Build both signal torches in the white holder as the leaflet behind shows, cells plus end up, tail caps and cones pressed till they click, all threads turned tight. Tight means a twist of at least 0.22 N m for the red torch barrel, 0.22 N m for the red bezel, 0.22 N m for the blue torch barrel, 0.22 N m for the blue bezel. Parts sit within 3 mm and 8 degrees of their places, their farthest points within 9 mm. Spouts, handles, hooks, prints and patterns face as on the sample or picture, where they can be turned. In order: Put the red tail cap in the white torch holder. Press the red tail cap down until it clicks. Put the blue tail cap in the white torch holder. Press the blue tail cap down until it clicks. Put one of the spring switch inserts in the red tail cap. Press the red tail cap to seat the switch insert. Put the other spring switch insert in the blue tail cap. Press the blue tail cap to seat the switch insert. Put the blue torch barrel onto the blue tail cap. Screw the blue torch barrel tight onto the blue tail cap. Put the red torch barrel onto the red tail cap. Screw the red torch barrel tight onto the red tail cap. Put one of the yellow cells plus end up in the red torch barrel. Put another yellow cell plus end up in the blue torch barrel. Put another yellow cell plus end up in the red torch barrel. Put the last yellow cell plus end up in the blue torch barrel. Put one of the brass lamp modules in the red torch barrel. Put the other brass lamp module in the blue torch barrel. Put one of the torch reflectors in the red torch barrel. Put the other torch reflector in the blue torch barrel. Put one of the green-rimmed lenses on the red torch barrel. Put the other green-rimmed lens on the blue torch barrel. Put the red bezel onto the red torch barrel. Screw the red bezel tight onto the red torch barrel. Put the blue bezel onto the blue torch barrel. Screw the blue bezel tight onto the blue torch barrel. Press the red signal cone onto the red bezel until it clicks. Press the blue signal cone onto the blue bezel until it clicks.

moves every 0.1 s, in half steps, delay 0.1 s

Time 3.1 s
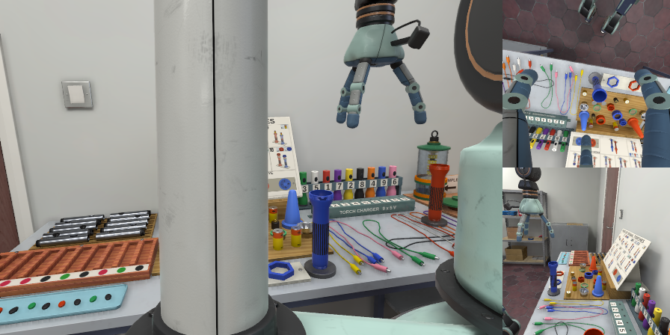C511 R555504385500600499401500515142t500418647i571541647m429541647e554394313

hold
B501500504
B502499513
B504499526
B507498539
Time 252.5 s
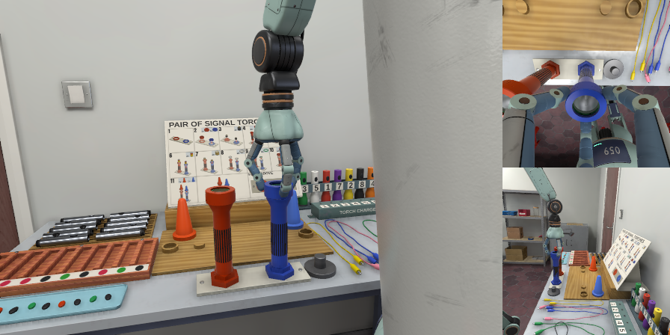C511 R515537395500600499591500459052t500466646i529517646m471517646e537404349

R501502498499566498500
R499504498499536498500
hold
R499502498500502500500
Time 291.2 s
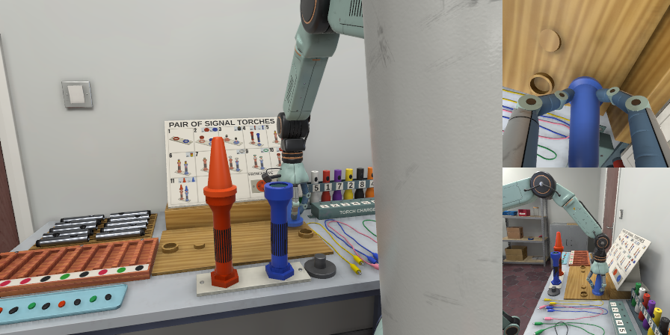C511 R529573459500600500496500600035t500473646i521512646m478513646e539453394

R493418469
R490414455
R487418445498500501500
R485422438
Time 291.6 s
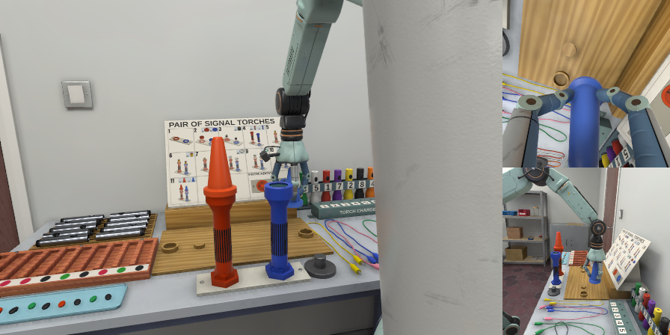C511 R528555452500600501496499600035t500473646i521512646m478513646e539437386

R485430430
R483434424
R482440420
R482444418
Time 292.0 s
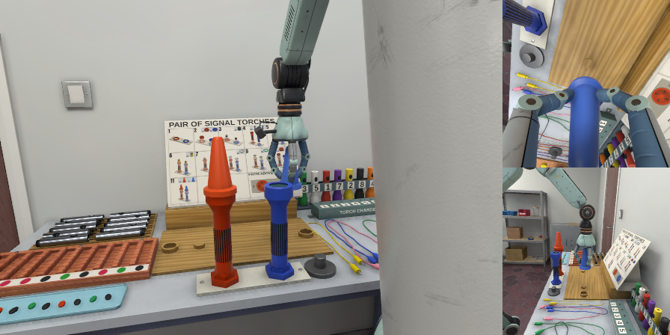C511 R525540437500600501496499600035t500473646i521512646m478513646e539420373

R481450414
R478454413
R479458410
R479466408
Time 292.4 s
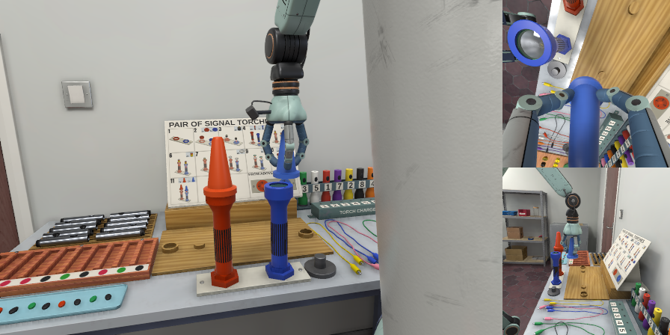C511 R520528419500600501496499600035t500473646i521512646m478513646e540407357

R479478410
R480488418
R484504442
R491516467
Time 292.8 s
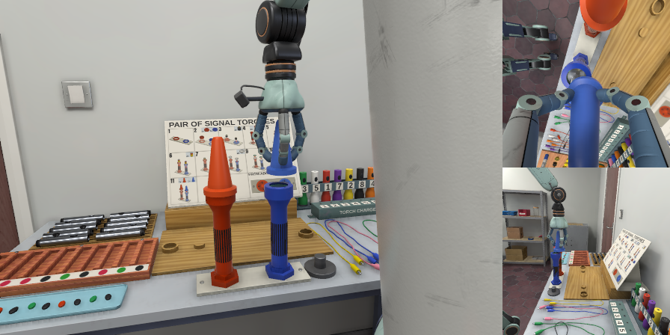C511 R516523399500600501496499600035t500473646i521512646m478513646e542400342

R497514488
R499506496498500501500
hold
hold
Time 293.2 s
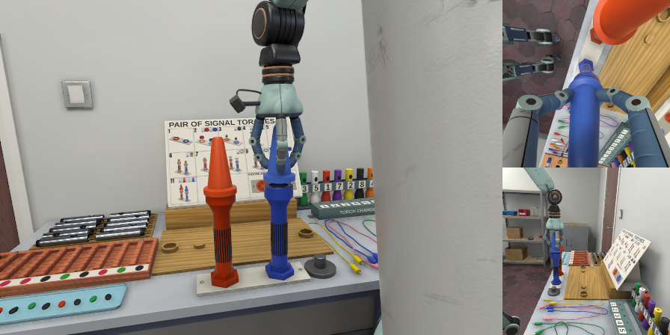C511 R515525395500600500496500600036t500473646i522512646m478513646e542400341

R499508502
R497516503t500520491i475487486m524485486
R496520501
R498522501
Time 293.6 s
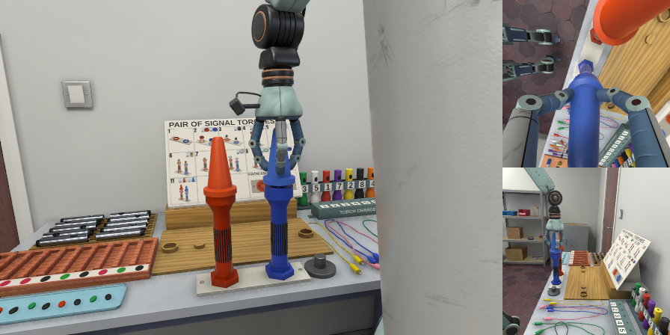C511 R515527395500600499496501600036t500473646i522512646m477513646e541400343

R500522500
R502522499
R502530499
R500534500i475485486m526486487
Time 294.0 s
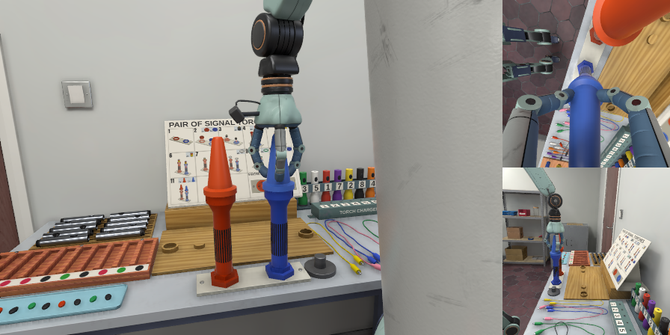C511 R514530395500600500496500600036t500473645i521512646m477512645e540401345

R500532500
R500530500
R500516500
R500504500
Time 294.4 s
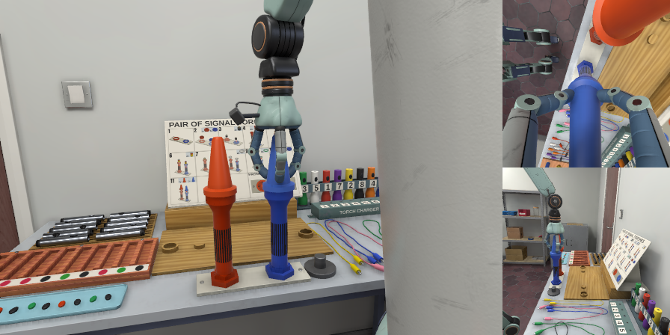C511 R514530395500600500496500600036t500473645i521512645m477513645e539402346

R500498500
R500494500
R500494500
hold
hold
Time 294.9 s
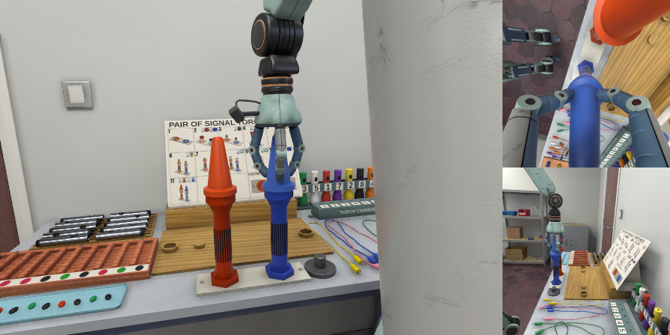C511 R514530395500600500496500600036t500473645i522512646m477513646e540401345

Rt500510496i486492494m514492494
Rt500500499i499500500m501500500
Rt500498500i502501500m498501500
Rt500496500i503502500m497502500
Rt500495500i507504499m495503499
Rt500494501m495504500
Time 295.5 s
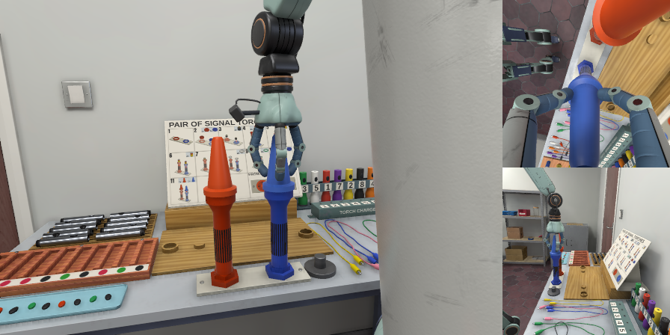C511 R514529395500600500496500600041t500470645i524513647m475514646e540401344

Rt500497501i505503500m496503500
hold
R499492498
R499478498
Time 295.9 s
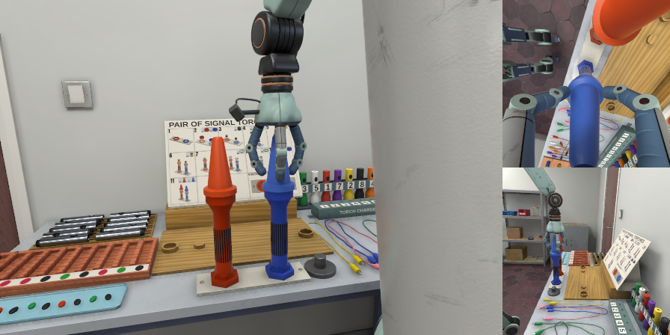C511 R514529395500600500496500600053t500465646i530517646m470517646e540401344

R500460500
R500442500
R502430499
R502424499
